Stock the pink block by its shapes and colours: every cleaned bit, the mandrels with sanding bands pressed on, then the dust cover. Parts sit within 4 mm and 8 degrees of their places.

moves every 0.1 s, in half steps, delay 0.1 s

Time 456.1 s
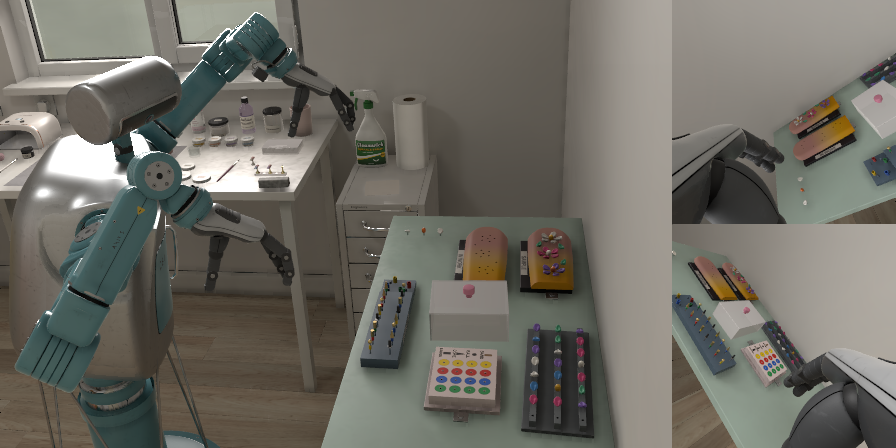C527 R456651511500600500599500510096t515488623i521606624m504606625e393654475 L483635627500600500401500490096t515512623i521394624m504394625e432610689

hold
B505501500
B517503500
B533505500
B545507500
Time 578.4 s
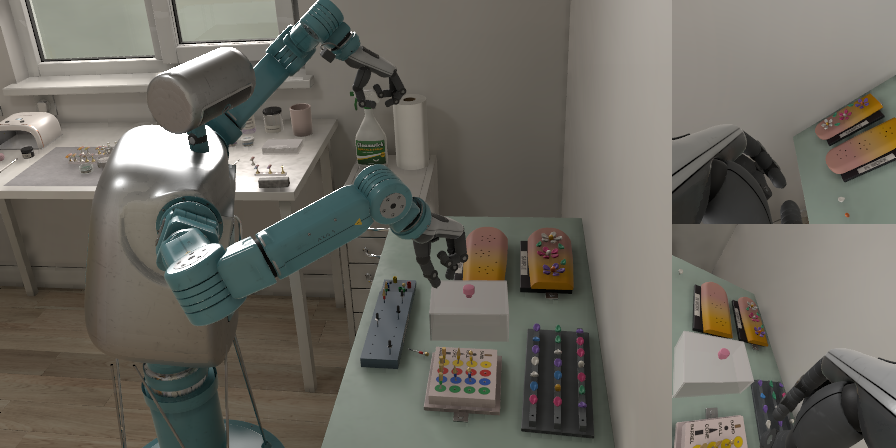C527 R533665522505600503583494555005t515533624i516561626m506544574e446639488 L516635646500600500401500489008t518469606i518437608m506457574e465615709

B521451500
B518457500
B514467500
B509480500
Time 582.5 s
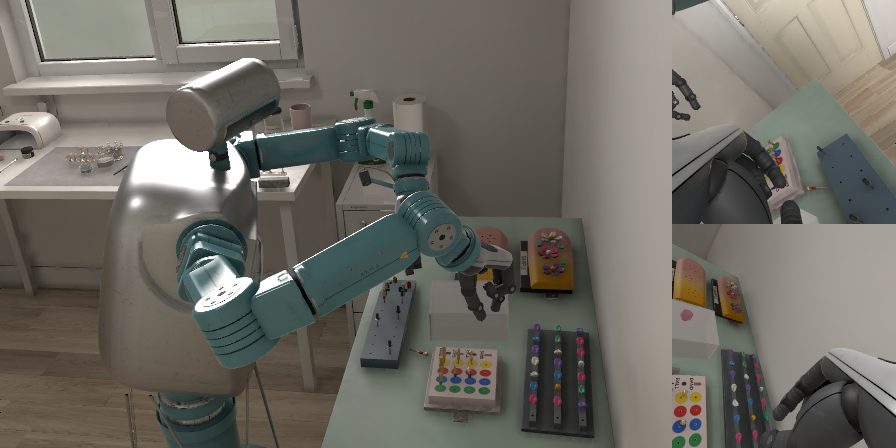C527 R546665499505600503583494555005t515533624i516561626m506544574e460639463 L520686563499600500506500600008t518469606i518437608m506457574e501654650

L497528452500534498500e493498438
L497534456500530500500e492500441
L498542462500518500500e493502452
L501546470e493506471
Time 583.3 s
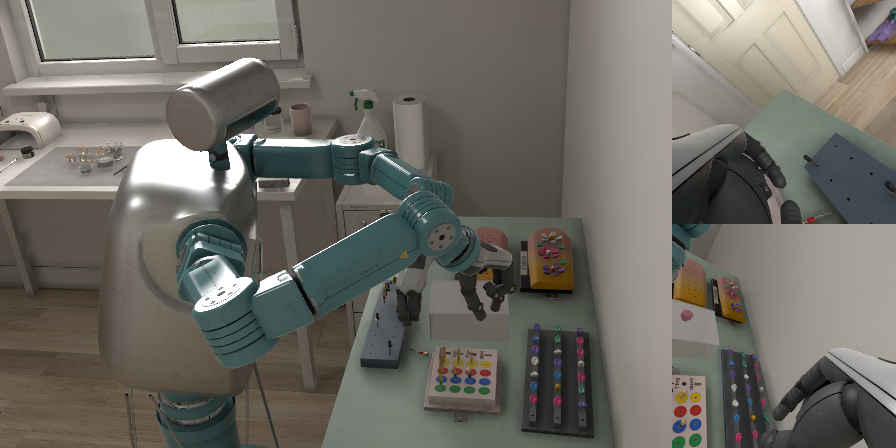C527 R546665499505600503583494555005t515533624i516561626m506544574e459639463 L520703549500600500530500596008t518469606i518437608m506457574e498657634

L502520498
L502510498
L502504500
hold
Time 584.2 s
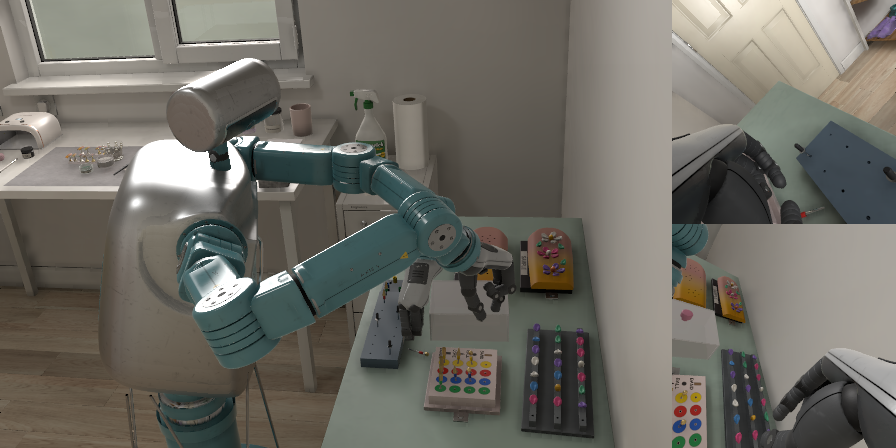C527 R546665499505600503583494555005t515533624i516561626m506544574e460639463 L520709548500600500529500596008t518469606i518437608m506457574e498661633

L498542504
L498538504
L498528502
L500514500
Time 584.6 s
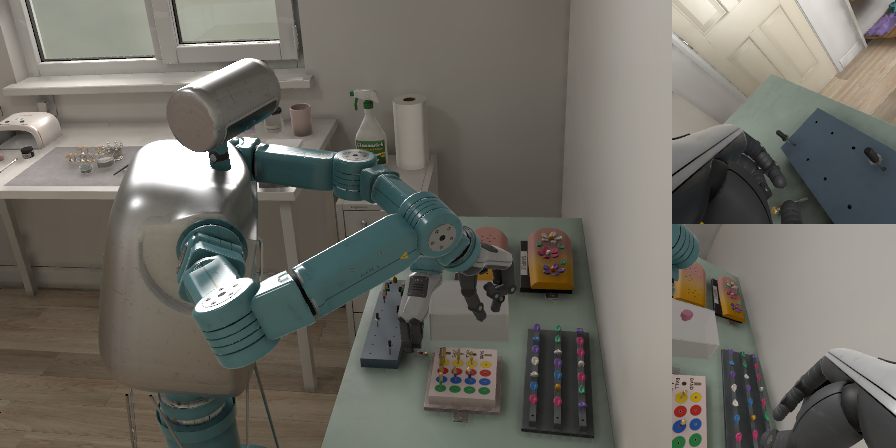C527 R546665499505600503583494555005t515533624i516561626m506544574e460639463 L520716549500600500529500596008t518469606i518437608m506457574e498665634

L500506500
L500502500
hold
hold
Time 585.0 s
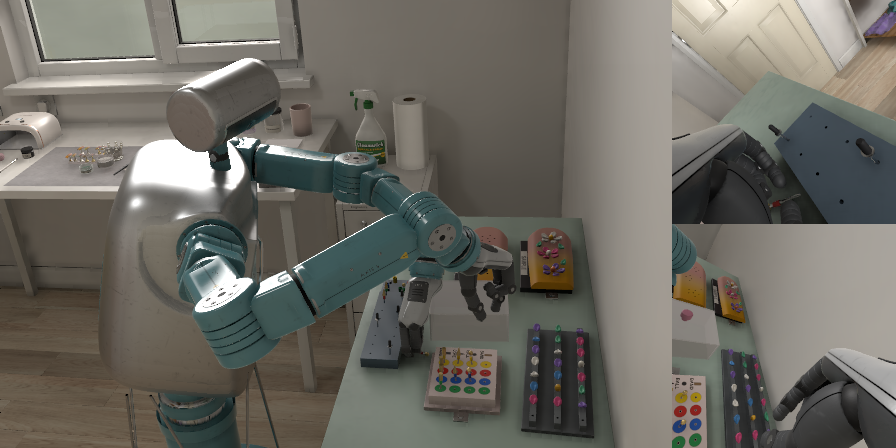C527 R546665499505600503583494555005t515533624i516561626m506544574e460639463 L520718549500600500529500596008t518469606i518437608m506457574e498666634

hold
L500504500
L500506500
L500506500
L500506500
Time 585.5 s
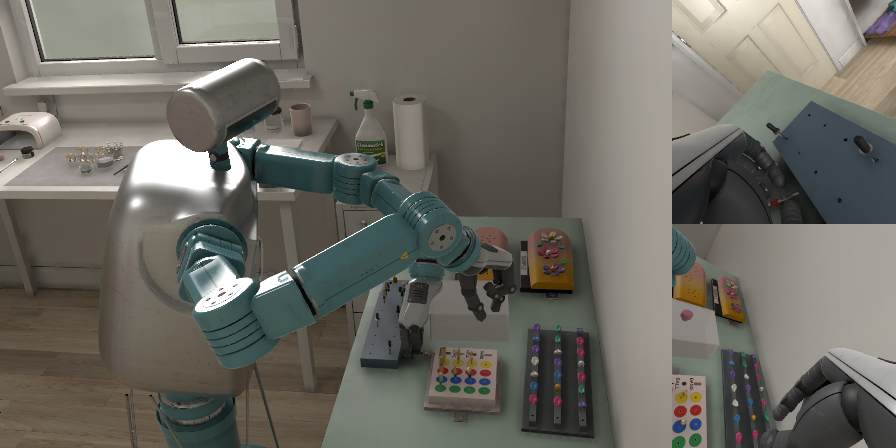C527 R546665499505600503583494555005t515533624i516561626m506544574e460639463 L520719549500600500529500596008t518469606i518437608m506457574e498667634

L500508500
L500508500
hold
L500500500
hold
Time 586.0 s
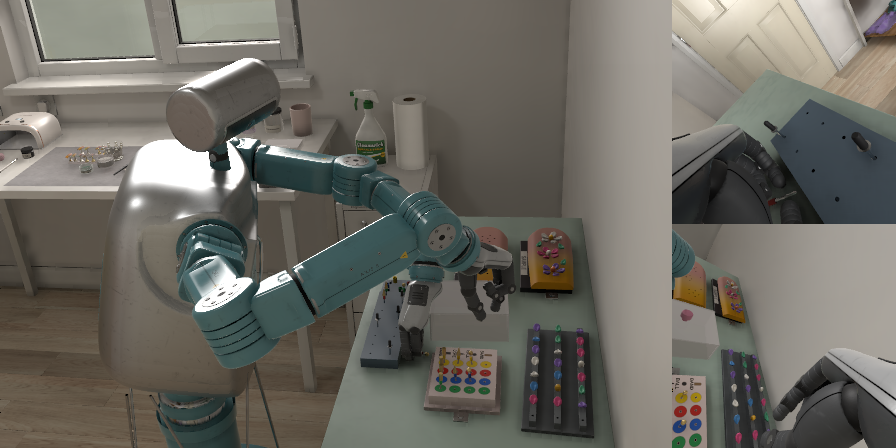C527 R546665499505600503583494555005t515533624i516561626m506544574e460639463 L520720549500600500529500596007t518469606i518437607m506457574e497668634

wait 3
Li499500501
Lt500495500i500504501
L500502502
Li501505500
Li501505500
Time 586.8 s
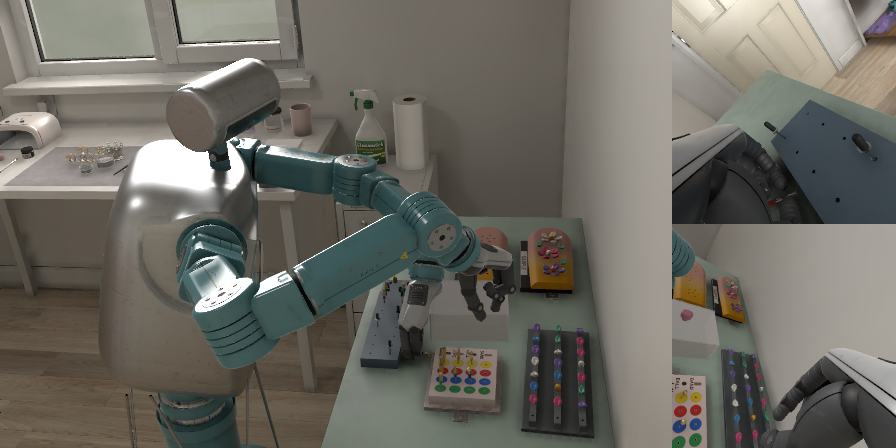C527 R546665499505600503583494555005t515533624i516561626m506544574e460639463 L520720549500600500529500596002t518465606i518440608m506457574e498668634

Lt500499500i501505500
Lt500499500i500505500
Lt500498500i500505500
Lt500497500i500504500
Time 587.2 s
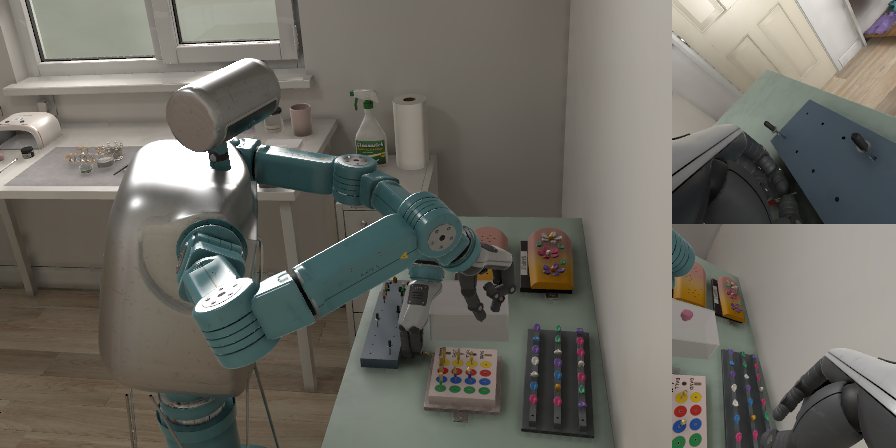C527 R546665499505600503583494555005t515533624i516561626m506544574e460639463 L520720549500600500529500596000t518463606i519446608m506457574e498668634

Lt500497500
Lt500496500
Lt500496500
Lt500500499
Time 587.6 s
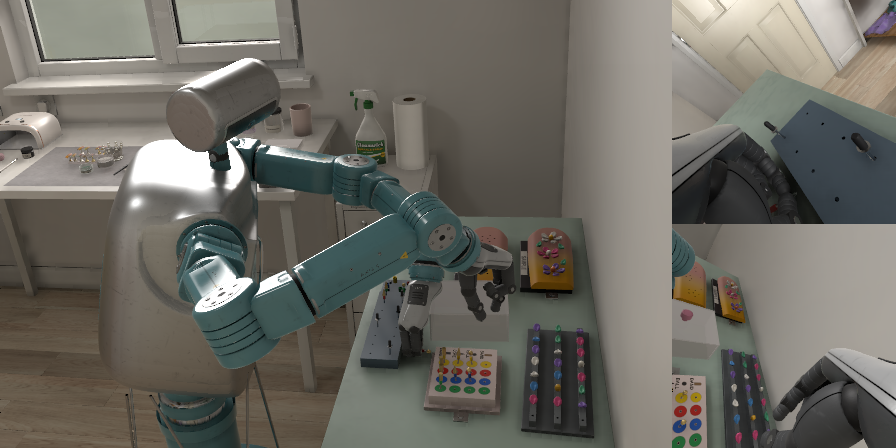C527 R546665499505600503583494555005t515533624i516561626m506544574e460639463 L520720549500600500529500596000t518461607i519448608m506457574e498668634

Lt500498498i500503498m500500498
Li501504498m500500497
Lt501497498m500500497
Lm500500497
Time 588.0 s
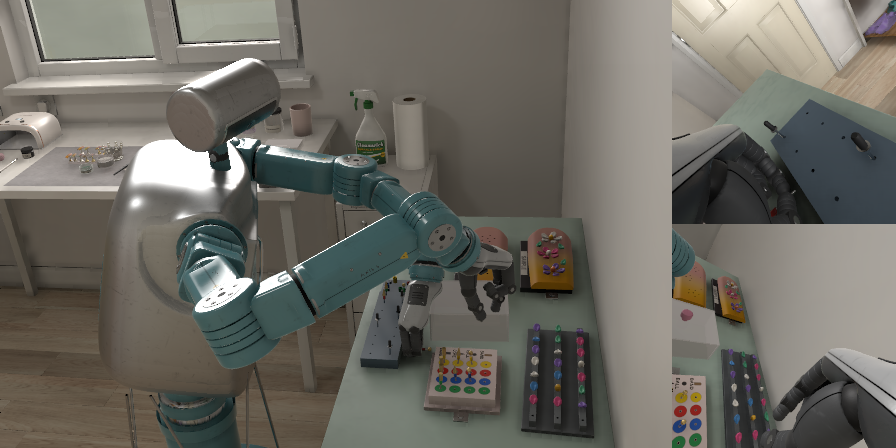C527 R546665499505600503583494555005t515533624i516561626m506544574e460639463 L520720549500600500529500596000t518461606i519448607m507457572e498668634

Lt500497498m500500497
Lm500500497
Lm500500497
hold
Lm500500497
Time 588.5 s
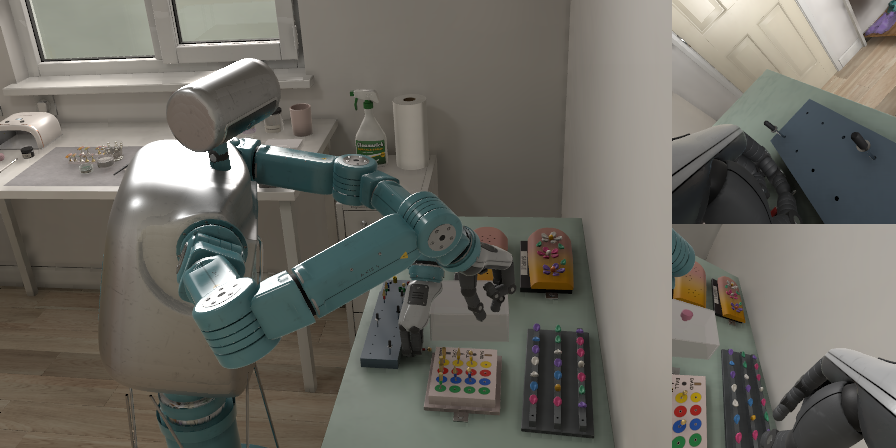C527 R546665499505600503583494555005t515533624i516561626m506544574e460639463 L520720549500600500529500596000t518461606i520449607m507456567e498668634

L500500500
L500496500
L500490500
L500484500
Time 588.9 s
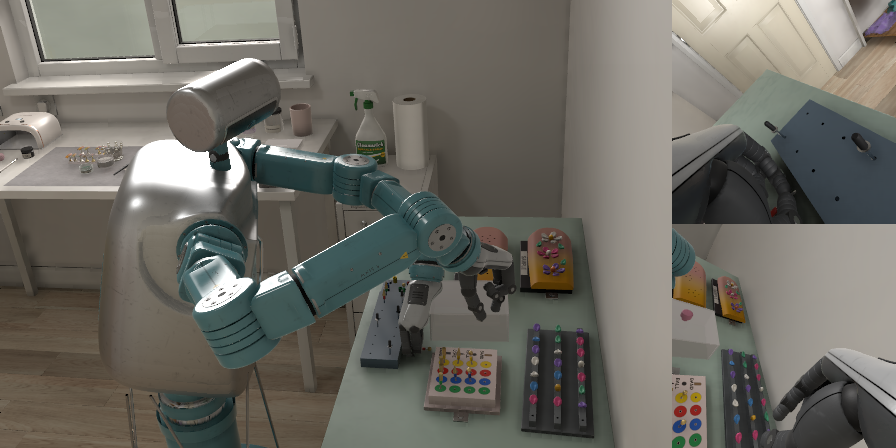C527 R546665499505600503583494555005t515533624i516561626m506544574e460639463 L520720549500600500529500596000t518461606i520449607m507456565e498667634

L500480500
L500478500
L500482500
hold
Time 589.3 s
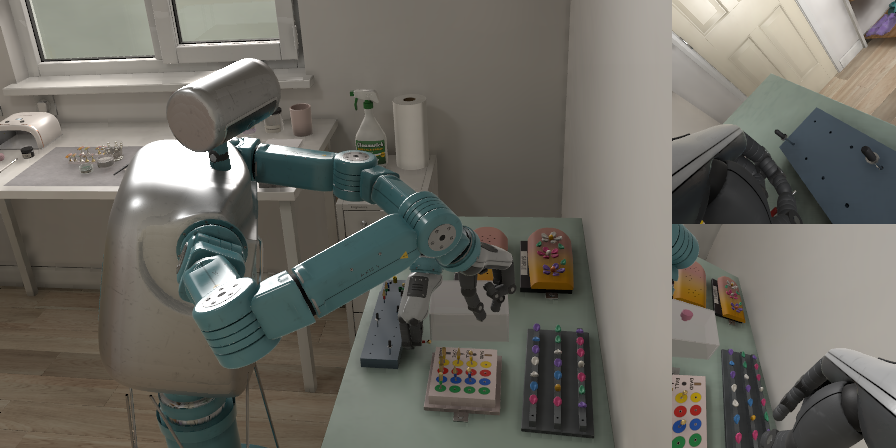C527 R546665499505600503583494555005t515533624i516561626m506544574e460639463 L520715549500600500529500596000t518461606i520449607m507457565e498665634

L500498500
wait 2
L500494500
L500488500
L500482500
